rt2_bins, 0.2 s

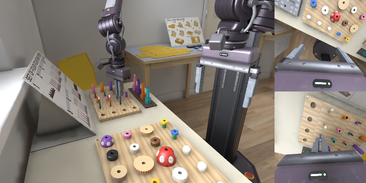R 417 -292 794, 0 0 -100, 4 -100 0, 6. L 420 143 928, 0 0 -100, 0 -100 0, 110. Camera 856 304 1133, -61 -67 -42, -73 69 -3

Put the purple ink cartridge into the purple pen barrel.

0 128 128 154 128 128 128 255 128 128 128 128 128 128 0
